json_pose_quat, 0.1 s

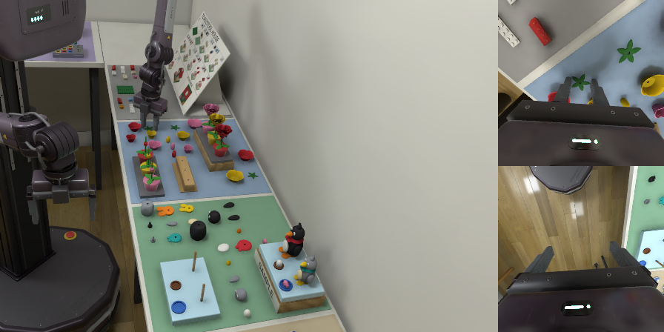R 389 -223 174, 0 0 -100, 71 71 0, 110. L 135 396 12, 0 0 -100, 99 15 0, 37. Base. Camera 1048 -773 975, -32 74 -59, 85 49 16
{"right": {"position": [0.389, -0.223, 0.174], "rotation": [0.002, -0.383, -0.924, 0.000], "gripper": 0.110}, "left": {"position": [0.135, 0.396, 0.012], "rotation": [0.000, -0.650, -0.760, 0.002], "gripper": 0.037}, "base": [0.000, 0.000, 0.000]}

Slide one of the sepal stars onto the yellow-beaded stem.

{"left": {"position": [0.135, 0.396, 0.011], "rotation": [0.000, -0.651, -0.759, 0.003], "gripper": 0.034}}
